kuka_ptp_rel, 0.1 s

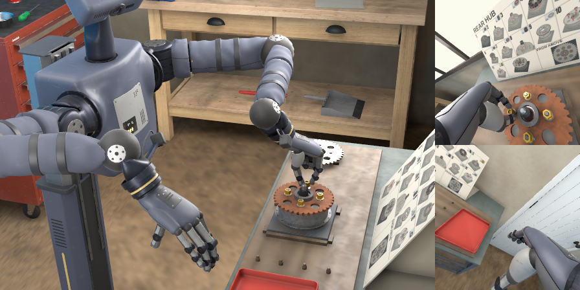R joints 5 108 4 118 -90 58 -147, 469 -397 1105, 0 0 -100, 100 0 0, 96, tips 15 -12 123, 21 106 124, 4 106 125, -13 107 122, -28 104 102. L joints 93 28 -98 108 57 -100 115, 542 119 973, 0 1 -100, -80 -61 -1, 4, tips 14 -34 125, 17 -60 126, 7 -45 63, -10 -43 56, -22 -42 51. Torso joints 693. Base. Camera 939 -1207 1826, -38 79 -48, 91 42 -4

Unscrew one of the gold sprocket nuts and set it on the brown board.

R: PTP_REL {A1 -0.06, A2 -0.01, A3 0.01, A4 -0.06, A5 0.01, A6 -0.03, A7 -0.05}
L: PTP_REL {A1 0.06, A2 3.66, A3 0.02, A4 2.01, A5 -1.14, A6 7.31, A7 -10.47}
L: GRIP(8.5)
L: SET_thumb({thumb_x -0.2, thumb_y 1.9, thumb_z 0.2})
L: SET_index({index_x -0.2, index_y -1.7, index_z 0.1})
